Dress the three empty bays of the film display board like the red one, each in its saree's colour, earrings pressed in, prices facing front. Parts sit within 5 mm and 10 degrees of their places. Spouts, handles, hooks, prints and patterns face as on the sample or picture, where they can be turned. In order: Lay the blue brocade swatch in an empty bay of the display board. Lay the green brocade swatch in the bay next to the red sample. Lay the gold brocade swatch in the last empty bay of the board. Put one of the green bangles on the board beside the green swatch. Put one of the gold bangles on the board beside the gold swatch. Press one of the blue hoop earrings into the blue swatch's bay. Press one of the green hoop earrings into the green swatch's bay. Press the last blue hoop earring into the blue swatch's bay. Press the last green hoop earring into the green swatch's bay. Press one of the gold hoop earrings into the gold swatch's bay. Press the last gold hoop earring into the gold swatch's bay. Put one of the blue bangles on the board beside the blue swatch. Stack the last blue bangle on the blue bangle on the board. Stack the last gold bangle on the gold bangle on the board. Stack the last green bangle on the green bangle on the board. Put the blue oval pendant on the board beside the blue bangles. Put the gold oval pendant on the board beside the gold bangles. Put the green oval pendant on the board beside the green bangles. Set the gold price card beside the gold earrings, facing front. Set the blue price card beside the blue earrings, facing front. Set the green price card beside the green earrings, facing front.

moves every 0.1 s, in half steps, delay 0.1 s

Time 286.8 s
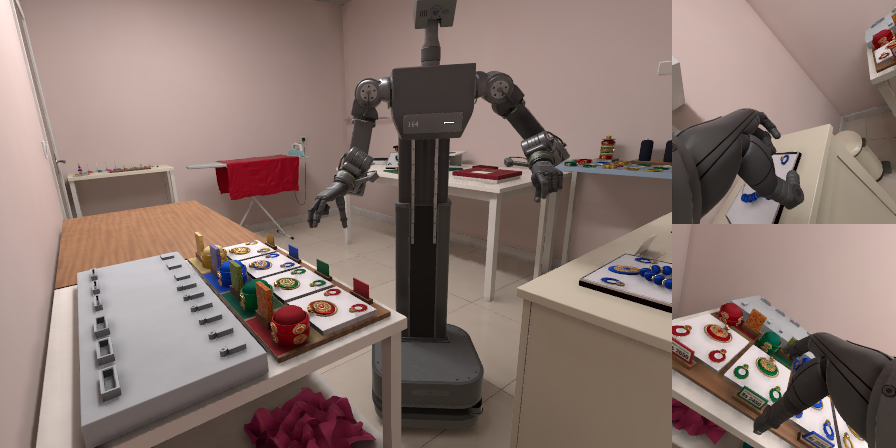C516 R492567489491596475420478444080t513489603i520589604m505590606r492534555l482533550e513555585 L629557487490593464525537589031t513491591i513430592m506463562r492466555l482467549e685537582

done
